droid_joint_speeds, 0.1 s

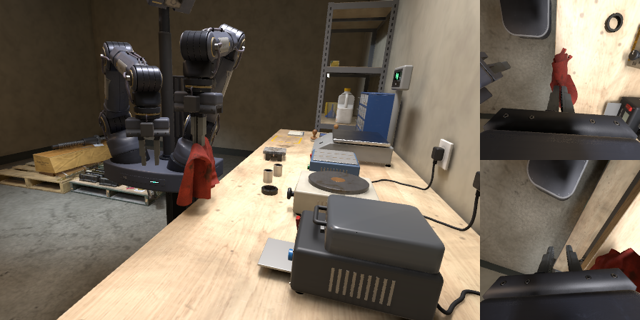R joints -58 58 -11 61 -3 77 22, 400 210 103, 0 0 -100, -50 87 0, 24. L joints 19 9 10 88 -22 80 -8, 419 371 179, 0 0 -100, 2 100 0, 4. Torso joints 497. Camera 1036 672 321, -92 -28 -27, -30 95 3

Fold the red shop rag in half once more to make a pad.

[0.00, 0.00, 0.00, 0.00, 0.00, 0.00, 0.00, 0.78, 0.00, 0.00, 0.00, 0.00, 0.00, 0.00, 0.00, 0.94, 0.000]
